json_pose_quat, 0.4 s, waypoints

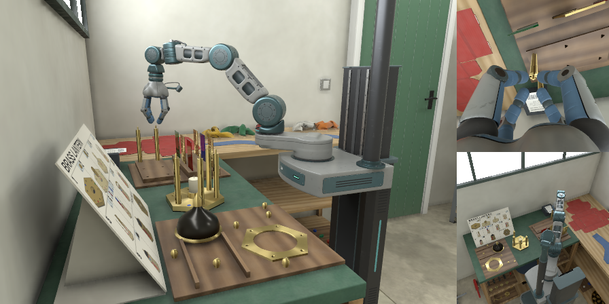R 587 -385 206, 7 -4 -100, 84 54 3, 27, tips 0 -23 157, 23 0 157, 0 23 157, -23 0 158. Base. Camera 693 1013 394, -28 -93 -24, -96 30 -1
{"arm": {"position": [0.587, -0.385, 0.206], "rotation": [0.040, 0.479, 0.877, -0.003], "gripper": 0.027, "thumb": [0.000, -0.023, 0.157], "index": [0.023, 0.000, 0.157], "middle": [0.000, 0.023, 0.157], "ring": [-0.023, 0.000, 0.158]}, "base": [0.000, 0.000, 0.000]}

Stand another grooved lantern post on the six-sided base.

{"arm": {"position": [0.587, -0.386, 0.139], "rotation": [0.043, 0.479, 0.877, -0.006], "index": [0.023, 0.000, 0.158]}}
